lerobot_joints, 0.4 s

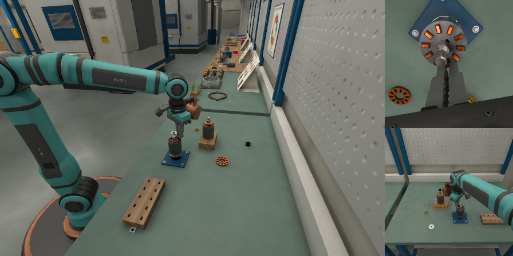R joints -35 -7 111 0 76 -31, 486 301 123, 0 0 -100, -92 40 0, 4. Camera 829 -254 555, -38 76 -52, 90 43 -3
{"j1.pos": -35.3, "j2.pos": -6.6, "j3.pos": 110.5, "j4.pos": -0.1, "j5.pos": 76.2, "j6.pos": -31.2, "grip.pos": 3}

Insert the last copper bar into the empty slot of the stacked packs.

{"j1.pos": -35.3, "j2.pos": -6.6, "j3.pos": 110.7, "j4.pos": -0.1, "j5.pos": 76.0, "j6.pos": -31.2, "grip.pos": 17}
